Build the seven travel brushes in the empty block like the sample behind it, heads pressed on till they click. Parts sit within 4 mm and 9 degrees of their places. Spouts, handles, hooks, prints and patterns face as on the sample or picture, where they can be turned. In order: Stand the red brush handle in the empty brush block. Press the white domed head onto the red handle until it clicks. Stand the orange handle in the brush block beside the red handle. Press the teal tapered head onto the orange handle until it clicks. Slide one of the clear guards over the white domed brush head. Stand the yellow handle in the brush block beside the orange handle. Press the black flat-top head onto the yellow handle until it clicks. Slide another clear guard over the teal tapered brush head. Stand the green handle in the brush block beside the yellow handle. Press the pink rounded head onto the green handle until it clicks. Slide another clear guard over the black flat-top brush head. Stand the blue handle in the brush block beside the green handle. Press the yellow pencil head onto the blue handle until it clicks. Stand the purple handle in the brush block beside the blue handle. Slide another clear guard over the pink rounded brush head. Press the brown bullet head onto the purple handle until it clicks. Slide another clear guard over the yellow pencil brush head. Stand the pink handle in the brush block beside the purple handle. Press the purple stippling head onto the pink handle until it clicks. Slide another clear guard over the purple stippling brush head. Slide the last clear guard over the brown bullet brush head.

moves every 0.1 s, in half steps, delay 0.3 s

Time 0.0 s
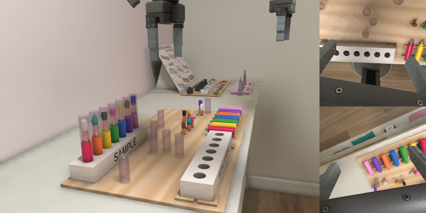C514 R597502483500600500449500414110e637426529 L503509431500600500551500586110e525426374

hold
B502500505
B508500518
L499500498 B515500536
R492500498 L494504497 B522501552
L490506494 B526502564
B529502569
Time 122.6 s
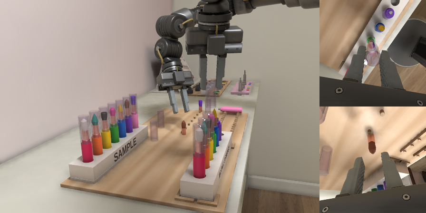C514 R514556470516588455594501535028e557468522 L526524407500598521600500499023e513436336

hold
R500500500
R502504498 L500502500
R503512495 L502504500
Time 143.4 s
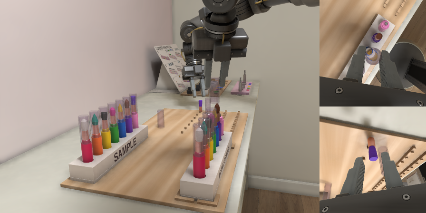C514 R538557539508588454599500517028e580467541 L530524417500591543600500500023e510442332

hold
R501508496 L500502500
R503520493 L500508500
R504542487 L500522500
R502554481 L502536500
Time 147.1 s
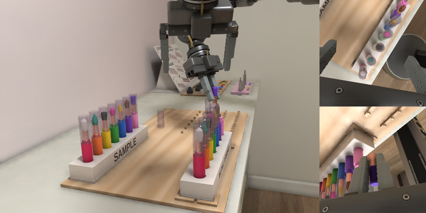C514 R538542452526588461583500556013e558460523 L517512394500591543600500499110e516436304

R500500482
hold
hold
hold
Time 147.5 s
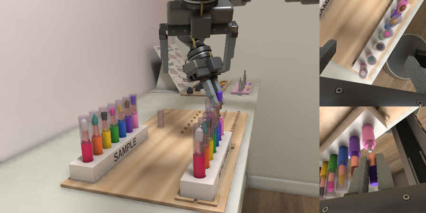C514 R537542436530588464577500564013e548461512 L516512393500590543600500499110e516436303

hold
hold
R500504502498500498500
R500512502
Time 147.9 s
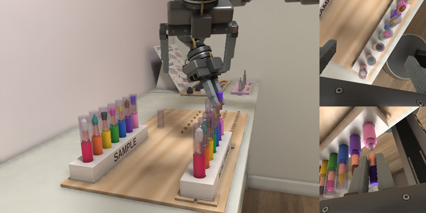C514 R537542436530588464577500564013e548461511 L516512394500591543600500499110e516436303

R500518502
R500522500
R500524498
R500526498
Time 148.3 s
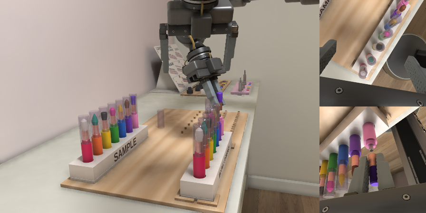C514 R537543436531588463577500564013e548462511 L516512393500590543600500499110e516436303

R502530500
R500534502
R500534502
R500528502
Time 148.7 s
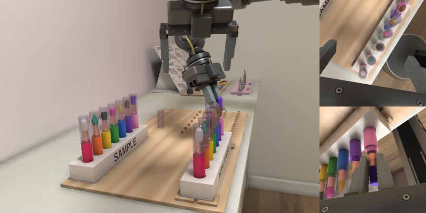C514 R537546436531587463577500564013e548464511 L517512393500590543600500499110e516436303

hold
R500518502
R500508502
R500498502
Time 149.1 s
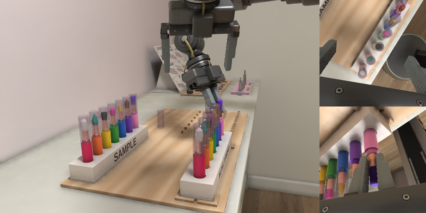C514 R537547436532587462577500564013e548466511 L517512393500590543600500499110e516436303

R500490502
R500488502
hold
hold
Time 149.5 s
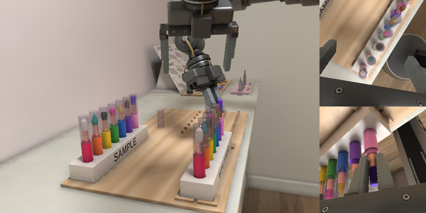C514 R537547436531587462577500564013e548465511 L516512393500590543600500499110e516436303

hold
hold
R500506500
R500512500500500502515
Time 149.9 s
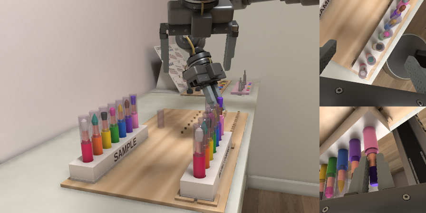C514 R538546436531588463577500564013e548464511 L517512393500590543600500499110e516436303

R500512500
hold
hold
R500498500
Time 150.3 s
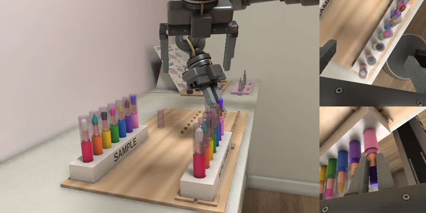C514 R538547436531588463577500564013e548465511 L516512393500590543600500499110e516436303

R500490500
R500476500
R500452502
R502436508502500500500e506454511
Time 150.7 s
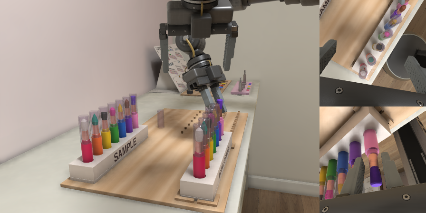C514 R537547436530588463577500564028e548465511 L516512393500590543600500499110e516436303

R503442526505498503500e514450518
R505464548507498507508e523458524
R507484578510498508500
R508496600512498510500
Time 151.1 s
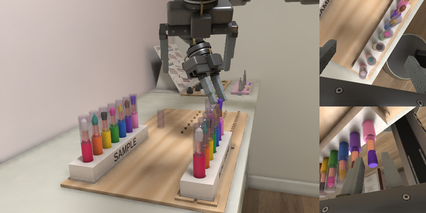C514 R537538437530588463577500564028e549460512 L516512393500590543600500499110e516436303

R509500616513496512500
R512502620515496511500
R510500620515496511500
R509500618515496511500e564482555
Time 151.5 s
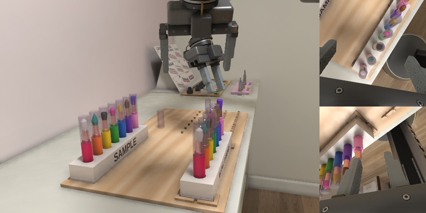C514 R539535452525592470576501565036e555453520 L516512393500590543600500499110e516436303

R509500618513498512500e567470548
R509500618513498512500e565466540
R509500618515498511500e567476542
R510500620515496511500e564492536
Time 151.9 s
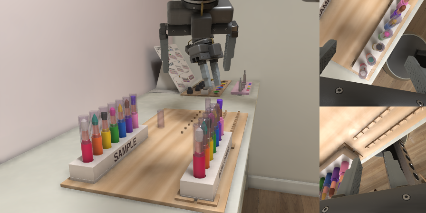C514 R540535475518596479574501567036e567450531 L516512393500590543600500499110e516436303

R510500620515496511500e566498536
R509506618515496511500
R511524614513498512500
R509546608513498512500
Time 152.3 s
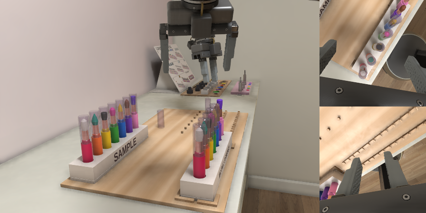C514 R542535499511599487573501568036e580446539 L516512393500590543600500499110e516436303

R507570588512498510500
R503580565512498508500
R501566536507498507500
R501542514
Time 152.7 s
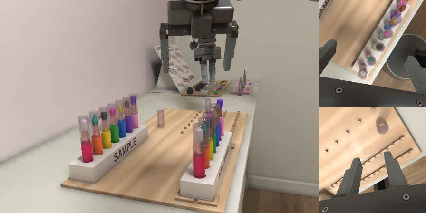C514 R544541520503600495572501570036e593449546 L517512393500590543600500499110e516436303

R500518502502500502500
hold
hold
hold
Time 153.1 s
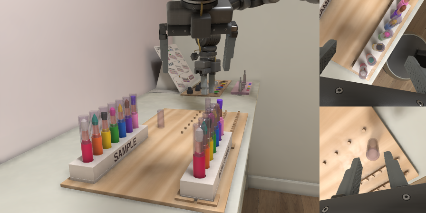C514 R545552527500600499571500570036e595456547 L516512394500590543600500499110e516436303

R500506498
R500514498
R502532500
R502542500
R500540500
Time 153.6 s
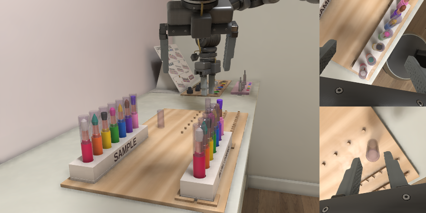C514 R545553527500600500571500570036e595456547 L516512393500590543600500499110e516436303

R500526500
R500512500
hold
hold
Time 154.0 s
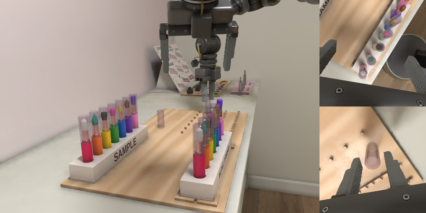C514 R545560527500600500571500570036e593459547 L516512393500590543600500499110e516436303

R500500500500500500485
R500500500
hold
hold
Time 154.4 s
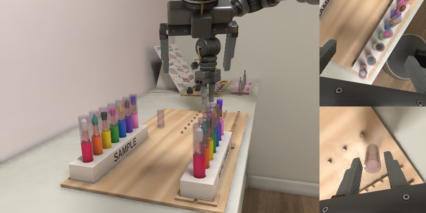C514 R545561527500600500571500570036e593460547 L516512393500590543600500499110e516436303

R500498498500500500497
R500492498
R500482498
R499458494
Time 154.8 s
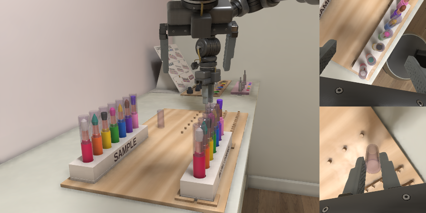C514 R545561527500600500571500570023e593460547 L516512393500590543600500499110e516436303

R499434484
R498412460
R496404438500500500500
R494404418e477446486
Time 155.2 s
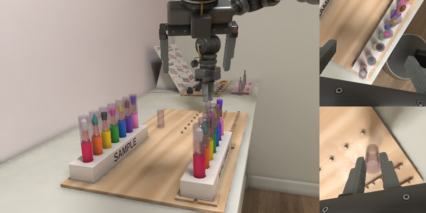C514 R545558527500600500571500570023e593459547 L516512394500591543600500499110e516436303

R492410410e462434475
R493414405e454424466
R493420402e451418459
R491432394e440420447
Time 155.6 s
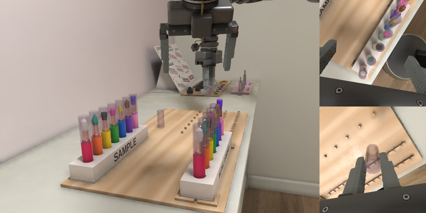C514 R544540516499600500571500570023e592451546 L517512394500591543600500499110e516436303

R491450385e431436438
R490472380e424456434
R490490378e418468429
R490498378
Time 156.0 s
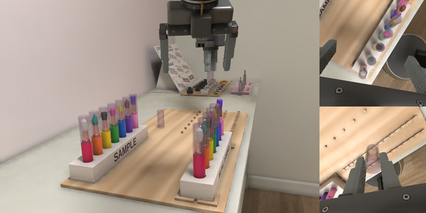C514 R542525498500600500571500570023e583436538 L516512394500591543600500499110e516436303

R490500380
R492500377
R492500377
R490500380e433488397
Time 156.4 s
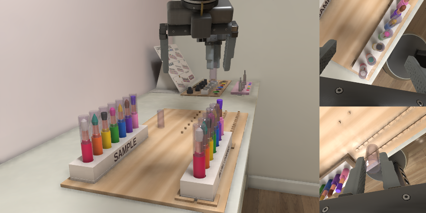C514 R540521474500600501571500570023e567428524 L516512393500591543600500499110e516436303

R491502385e443490397
R494508407
R496514431
R496514462
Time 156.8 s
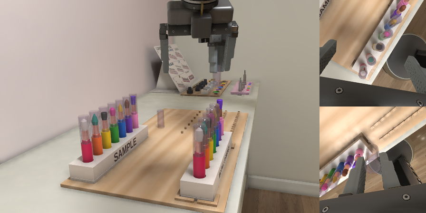C514 R539521451500600500571500570023e552426504 L516512393500591543600500499110e516436303

R497512484
hold
hold
hold
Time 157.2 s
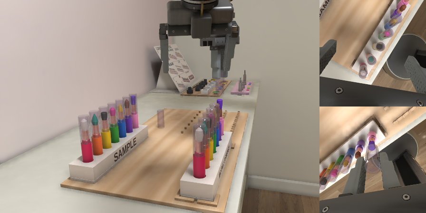C514 R537523436500600500571499570023e545427491 L516512393500590543600500499110e516436303

hold
R502504502
R503510504
R503524504
R500536502
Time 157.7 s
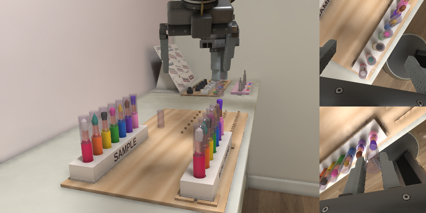C514 R537524436500600500571500570023e544428490 L516512393500590543600500499110e516436303

R500550500
R500556500
R500554500
R500546500
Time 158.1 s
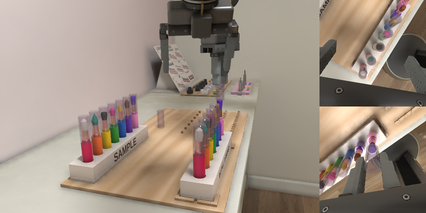C514 R538528436500600500571500570023e543431490 L517512393500590543600500499110e516436303

R500534500e492522489
R500522500
R500514500
R500510500500500500510
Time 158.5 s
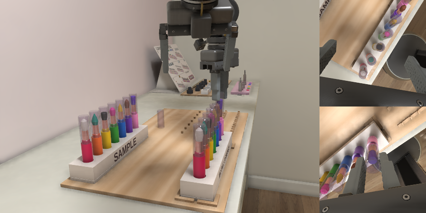C514 R537538436500600500571500570023e540440489 L516512393500590543600500499110e516436303

R500510500
hold
hold
R500496500
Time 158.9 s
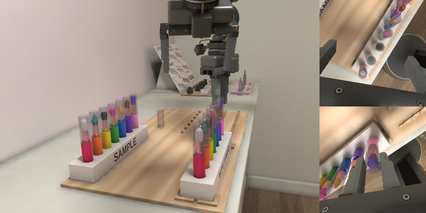C514 R538541436500600500571500570023e539441489 L517512393500590543600500499110e516436303

R502488500
R502480500
R500464502
R497452505
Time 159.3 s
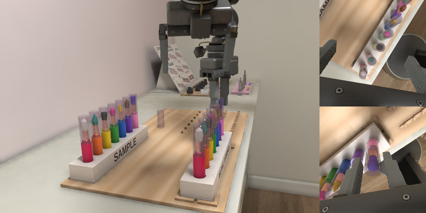C514 R537542436500600500571500570033e539442489 L516512393500590543600500499110e516436303

R488462513500502500500
R479486527500506500503
R461512551500510500500
R443526573500512500500
